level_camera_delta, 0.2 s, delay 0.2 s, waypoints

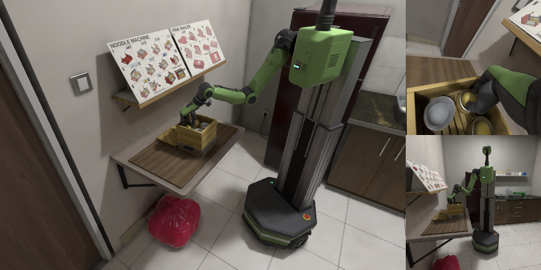R -87 665 1051, -1 100 1, -98 -1 -17, 12, tips 16 27 125, 15 65 126, 7 44 67, -10 41 60. Base. Camera 828, 0 57 82, 100 1 0

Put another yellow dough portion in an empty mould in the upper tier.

R500497500501500500504t500496500i499503500m500500500r500500501 B500500500
